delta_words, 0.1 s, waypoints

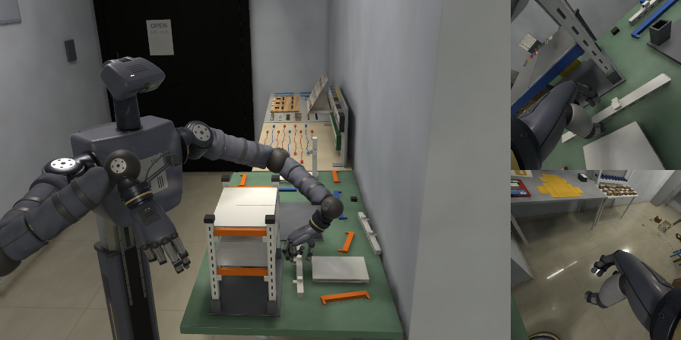R -185 516 842, 20 96 20, 47 8 -88, 40, tips 15 20 125, 24 74 125, 6 75 125, -10 40 67, -22 39 59. L 118 850 1365, 0 100 0, 100 0 -7, 39, tips 15 -20 124, 24 -74 125, 7 -74 125, -10 -40 66, -21 -39 60. Base. Camera 903, -1 36 93, 100 4 0

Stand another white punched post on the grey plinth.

R right 0 tipaway 0 close 1t499500499i500499500m500500500r500500500l500499500 L left 2 down 14 near 2 tipaway 0 open 1t500500500i500500500m500500500r500500500l501500499 B500500500
